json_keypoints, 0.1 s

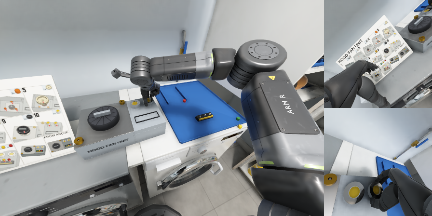R 567 -124 106, 0 0 -100, 87 -49 0, 44, tips 15 16 124, 24 76 125, 6 75 125, -10 40 65, -22 39 59. L 332 422 204, 0 0 -100, -100 9 0, 96, tips 15 12 123, 21 -106 124, 4 -106 125, -13 -107 122, -28 -104 102. Base. Head -20 35. Camera 141 -28 446, 69 -28 -67, -34 -94 5
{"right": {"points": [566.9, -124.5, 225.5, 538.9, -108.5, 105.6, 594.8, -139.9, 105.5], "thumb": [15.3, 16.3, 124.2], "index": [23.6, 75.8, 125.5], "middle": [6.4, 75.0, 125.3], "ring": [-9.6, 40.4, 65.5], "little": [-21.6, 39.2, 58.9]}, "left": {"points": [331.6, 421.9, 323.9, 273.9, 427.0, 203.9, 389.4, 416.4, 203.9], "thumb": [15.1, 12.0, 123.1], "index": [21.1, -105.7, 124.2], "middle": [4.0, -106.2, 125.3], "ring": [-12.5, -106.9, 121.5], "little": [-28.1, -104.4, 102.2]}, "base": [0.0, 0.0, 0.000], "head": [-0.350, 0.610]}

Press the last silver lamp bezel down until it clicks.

{"right": {"points": [566.7, -124.4, 225.4, 545.8, -112.4, 105.4, 587.6, -135.9, 105.3], "thumb": [16.3, 35.3, 121.2], "index": [22.6, 67.8, 124.5], "middle": [6.4, 67.0, 123.3], "ring": [-9.6, 40.4, 62.9], "little": [-20.5, 39.2, 56.1]}, "left": {"points": [331.6, 422.1, 323.8, 273.9, 427.3, 203.8, 389.4, 416.7, 203.8]}, "base": [0.0, -0.1, 0.000]}
